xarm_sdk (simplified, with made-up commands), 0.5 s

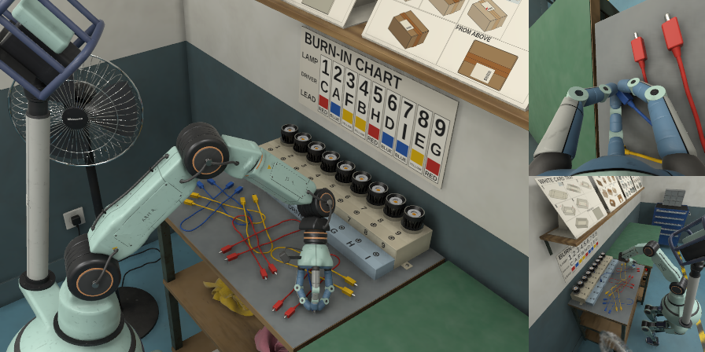R 393 -299 20, -42 -52 -74, 46 58 -67, 4, tips 0 -7 144, 11 3 146, -11 4 146. Base. Camera -354 -1086 1161, 49 65 -57, 80 -60 0
arm.set_servo_cartesian([392.6, -299.3, 19.9, -137.9, -0.3, 141.1])
arm.set_gripper_position(25)
arm.move_thumb(0.0, -7.1, 144.1)
arm.move_index(10.9, 3.5, 145.7)
arm.move_middle(-11.1, 4.1, 145.7)
base.move(0.0, 0.0, 0.0)

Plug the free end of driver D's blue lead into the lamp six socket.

arm.set_servo_cartesian([395.0, -306.2, 19.9, -137.9, -0.2, 141.2])
arm.set_gripper_position(139)
arm.move_thumb(0.0, -20.5, 146.9)
arm.move_index(17.4, 10.7, 146.8)
arm.move_middle(-17.7, 10.4, 146.7)
base.move(0.1, 0.0, 0.0)
